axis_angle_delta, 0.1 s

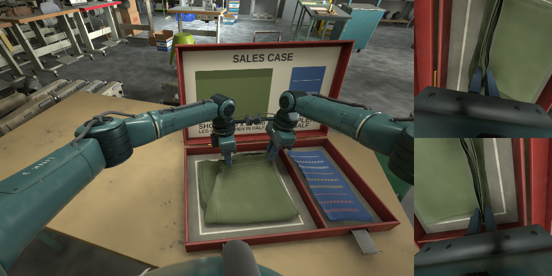R 585 -145 67, -12 11 -99, 97 23 -9, 11. L 548 0 64, -6 -16 -98, -97 -23 10, 9. Base. Head 8 42. Camera 112 12 552, 74 10 -67, 14 -99 0

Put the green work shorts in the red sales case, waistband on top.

right position: -0.1 0.1 -0.4; rotation: -0.03 1.00 -0.03 0.3; gripper: 3.0
left position: 0.0 0.1 -0.4; rotation: 0.53 0.85 -0.05 0.4; gripper: 3.0
base: 0.0 0.0 0.0
